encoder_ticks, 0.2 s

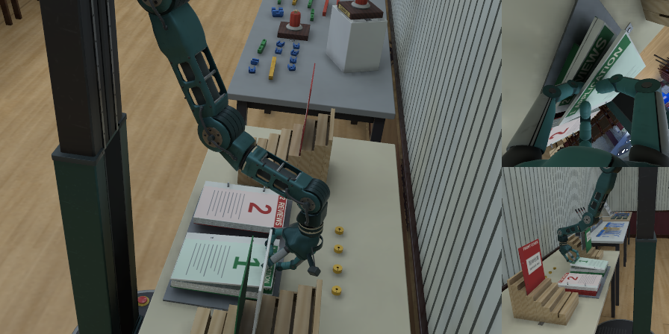R joints 17 20 55 1 -71 162, 371 -115 812, -60 -2 -80, -80 -2 60, 20, tips 0 -5 148, 22 13 136, -22 13 135. Torso joints 819. Base. Camera 445 -1264 1900, -10 82 -57, 99 16 6
2238,2272,2669,2057,1237,3887,20,0,-5,148,22,13,136,-22,13,135,819,0,0,2048

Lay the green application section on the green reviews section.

2239,2272,2669,2058,1237,3881,22,0,-6,148,23,14,136,-23,13,135,819,0,0,2048
